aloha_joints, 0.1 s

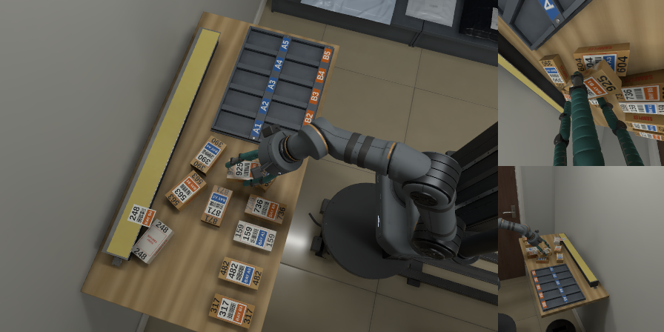R joints -92 113 21 87 7 46 46, 570 25 35, 57 0 -82, -82 0 -57, 68. Torso joints 606. Camera 516 374 1028, 3 -34 -94, -99 -10 0
[-1.600, 1.967, 0.374, 1.522, 0.118, 0.810, 0.795, 0.53, 0.606]

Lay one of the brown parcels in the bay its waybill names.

[-1.555, 2.045, 0.327, 1.592, 0.157, 0.814, 0.711, 0.51, 0.606]
